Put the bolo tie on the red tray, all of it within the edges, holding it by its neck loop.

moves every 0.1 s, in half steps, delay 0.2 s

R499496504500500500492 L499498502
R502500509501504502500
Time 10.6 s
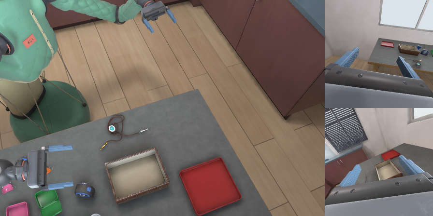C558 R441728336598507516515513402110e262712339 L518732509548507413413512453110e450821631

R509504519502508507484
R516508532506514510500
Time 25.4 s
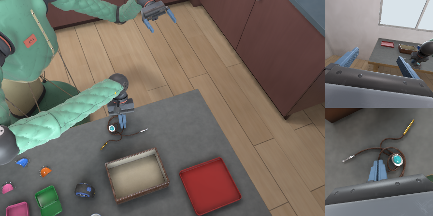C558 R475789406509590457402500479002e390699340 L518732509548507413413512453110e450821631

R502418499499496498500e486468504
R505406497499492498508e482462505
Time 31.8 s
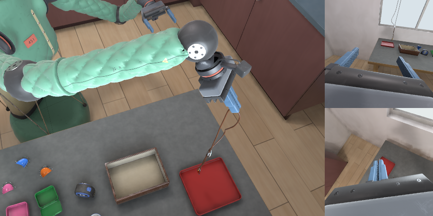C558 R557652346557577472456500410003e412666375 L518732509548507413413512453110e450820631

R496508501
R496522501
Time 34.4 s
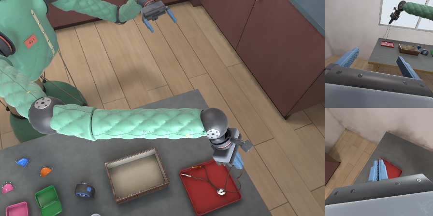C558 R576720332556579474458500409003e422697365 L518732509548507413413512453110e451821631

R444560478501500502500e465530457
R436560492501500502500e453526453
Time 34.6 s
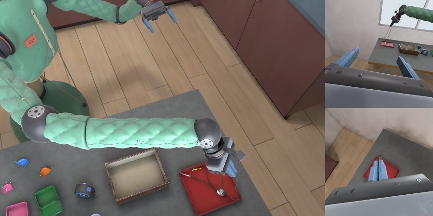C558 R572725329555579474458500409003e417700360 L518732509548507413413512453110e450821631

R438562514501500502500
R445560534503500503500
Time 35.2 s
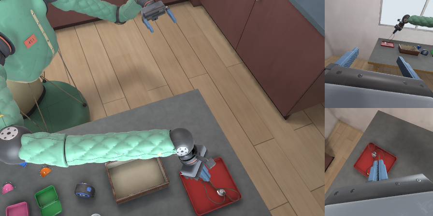C558 R555747334553581476458500409003e399705344 L518732509548507413413512453110e450821631

R515560565
R527562560
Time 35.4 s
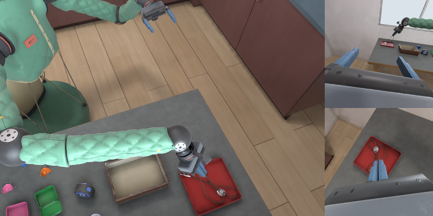C558 R554754341552582476458501409003e398707343 L518732509548507413413512453110e450821631

R540564551
R548560536500500500500e569536543
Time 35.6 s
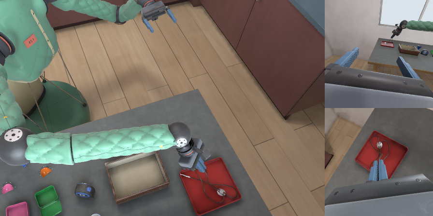C558 R556761347552582476458500409003e400708344 L518732509548507413413512453110e450821631

R556560524e575538550
R557556512e575544552
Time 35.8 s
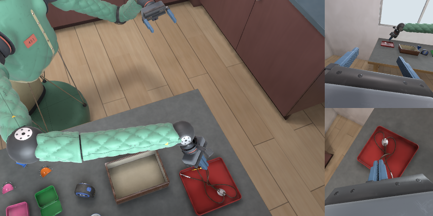C558 R561769352552582476458500409003e405711347 L518732509548507413413512453110e450821631

R554556499e568548553
R549550489
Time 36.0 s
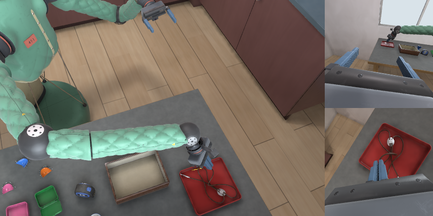C558 R567775354551583476458500409003e412714351 L518732509548507413413512453110e450820631

R533536485
R520524487
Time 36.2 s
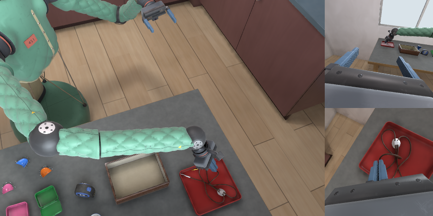C558 R574782354551583476458500409003e418718355 L518732509548507413413512453110e451821631

R507508491 L496496499
hold
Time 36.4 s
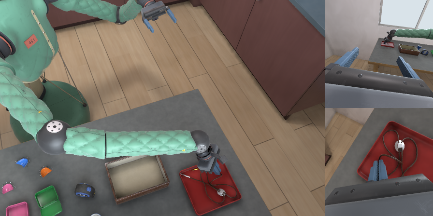C558 R577786352551582476458500409003e422722359 L518732509548507413413512453110e451821631

hold
hold
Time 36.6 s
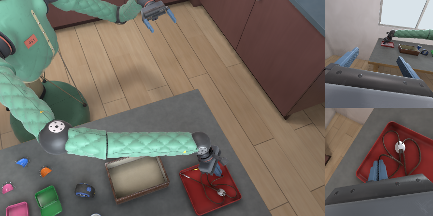C558 R578787351552582476458500409003e423723360 L518732509548507413413512453110e451821631

hold
R498496499
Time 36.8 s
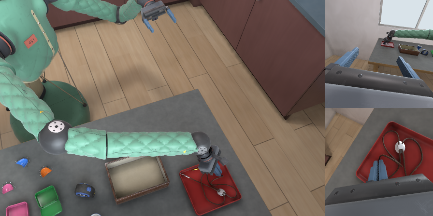C558 R578787352552582476458500409003e423723360 L518732509548507413413512453110e451821631

R498496499500500500519
hold
L498496501
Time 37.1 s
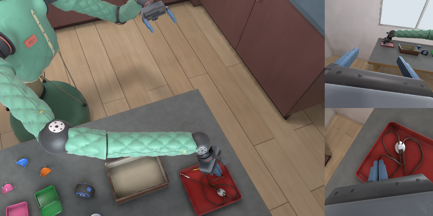C558 R578787351552582476458500409003e423723360 L518732509548507413413512453110e451821631

hold
hold
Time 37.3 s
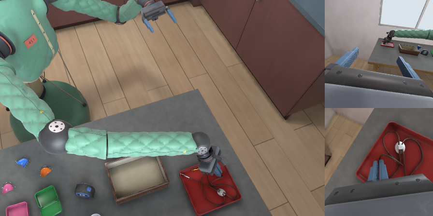C558 R578787351552582476458500409016e423723360 L518732509548507413413512453110e451821631

hold
R496494501
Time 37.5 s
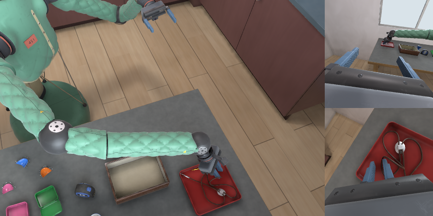C558 R578787351552582476458500409022e423723360 L518732509548507413413512453110e451821631

R496482501
R496466501
R491444504
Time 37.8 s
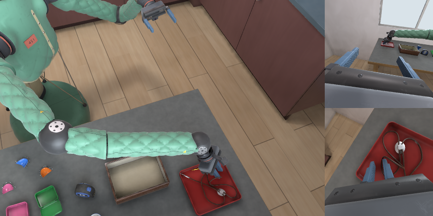C558 R578787351552582476458500409022e423723360 L518732509548507413413512453110e451821631

R486428506500500500538e500474506
R479412509
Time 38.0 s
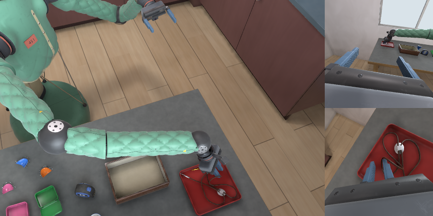C558 R578783352552582476458500409022e423722359 L518732509548507413413512453110e451821631

R472406511
R465408513
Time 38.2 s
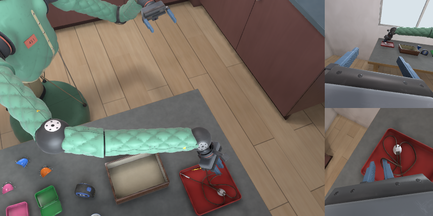C558 R577776352552582476458500409022e421718359 L518732509548507413413512453110e451821631

R464412517e487464496
R465420515e488468497
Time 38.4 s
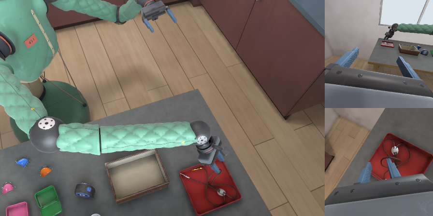C558 R574766353552582476458500409054e418713357 L518732509548507413413512453110e450820631

R469430514e492474500
R476452510
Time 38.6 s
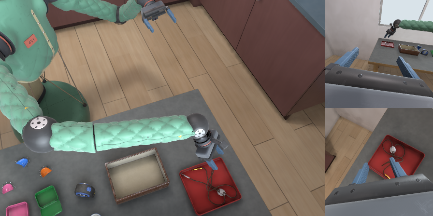C558 R570757355552582476458500409060e415708355 L518732509548507413413512453110e450821631

R484470506
R491484502
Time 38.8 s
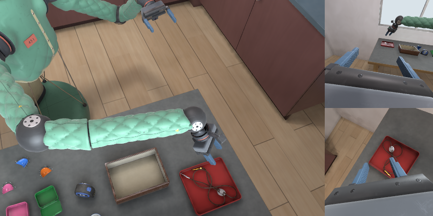C558 R567750357552582476458500409060e412704354 L518732509548507413413512453110e450820631

R496492501
hold
